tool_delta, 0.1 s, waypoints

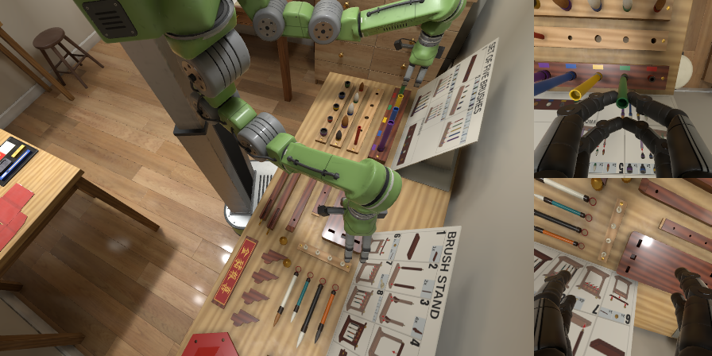R 119 688 211, 0 100 0, 7 0 100, 126, tips 18 -74 147, 18 74 147, -18 74 147, -18 -74 147. L 395 708 727, -1 100 0, 45 0 89, 8, tips 18 11 146, 18 -13 146, -18 -5 143, -18 5 143. Base. Camera 866, -13 87 48, 99 15 0

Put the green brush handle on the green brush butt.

R501500500i500500500m500500500r500500500 L497503502499499499492t500482491i500527486m500518490r500482490 B500500501
